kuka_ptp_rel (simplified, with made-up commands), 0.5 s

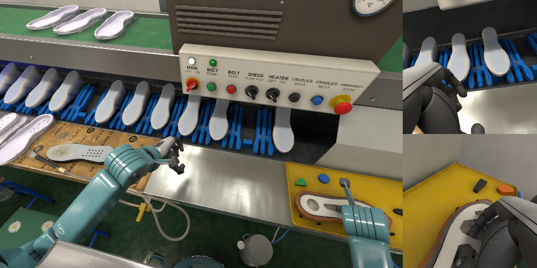R joints -5 12 5 117 -23 -83 96, 405 -408 13, 41 2 -91, 1 -100 -2, 4, tips 18 33 106, 19 59 108, 6 45 63. L joints 5 23 -22 134 8 -77 63, 426 134 110, 15 -48 -87, -95 -31 0, 31, tips 16 -15 107, 16 -78 108, 7 -43 74. Torso joints 290. Base. Head 12 50. Camera 150 16 588, 63 13 -77, 21 -98 0

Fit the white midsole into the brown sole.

R: PTP_REL {A1 -0.02, A2 0.01, A3 0.01, A4 0.18, A5 0.02, A6 -0.14, A7 -0.06}
R: GRIP(10.9)
R: SET_thumb({thumb_x -0.8, thumb_y -14.5, thumb_z 5.7})
R: SET_index({index_x -1.6, index_y 15.1, index_z 6.1})
